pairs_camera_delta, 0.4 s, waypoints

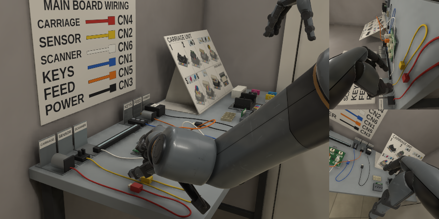R 323 -197 857, -3 95 31, -65 -25 72, 96, tips 17 -13 122, 29 106 124, 6 107 125, -18 107 121. L -49 111 668, -65 44 62, -40 49 -77, 18, tips 17 -23 124, 26 -70 125, 6 -44 75, -13 -40 66. Base. Camera 378, 3 -95 -31

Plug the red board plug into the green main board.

R: position x=+0 y=+0 z=+0 | L: position x=-6 y=+43 z=+10 rotation rx=+0.1 ry=-1.3 rz=-0.4 grip=+1 thumb thumb_x=+0 thumb_y=+0 thumb_z=+0 index index_x=+0 index_y=+1 index_z=+0 middle middle_x=+0 middle_y=+0 middle_z=+0 ring ring_x=+0 ring_y=+0 ring_z=+0
